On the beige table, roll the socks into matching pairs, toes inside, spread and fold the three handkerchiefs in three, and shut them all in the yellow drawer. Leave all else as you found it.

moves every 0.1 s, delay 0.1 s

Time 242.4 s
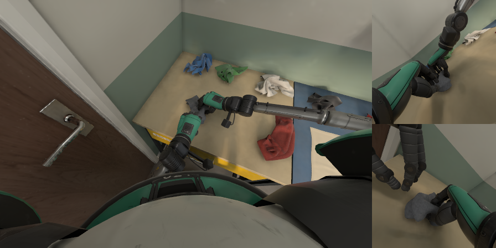C562 R523628340473594521425466556014t515526625i521555626m504556626r487548622l472549609e617554273 L513617314521582554471557424002t515462624i521445626m504445625r487445621l472442609e433599212 E492557

hold
Rm500492496
Rt501525492i498485494m500491496
R500501501499501499500
R498495503497501496500
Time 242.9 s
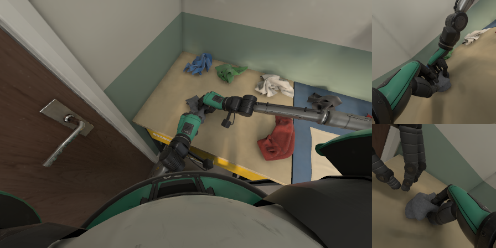C562 R523627340473594521425466556011t516529625i522555627m504555626r487548622l472549609e617554273 L513617314521582554471557424002t515462624i521445626m504445625r487445621l472442609e433599212 E492557

R496489504495500493500
R494486506494500492500e495484519
R493487506493500491500i498485494m501492497
R492489506492500490500t501525492
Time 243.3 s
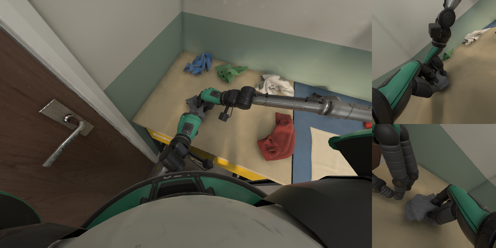C562 R522623341481597515423476559009t516530625i521554626m504553626r487548622l472549609e616550277 L513616313521582553471557424002t515462624i521445626m504445625r487445621l472442609e433599212 E492557

R492491505491501489500
R491493506491501488500i500484494
R491493507491501488500t502526491
R490494508491501488500m500493497
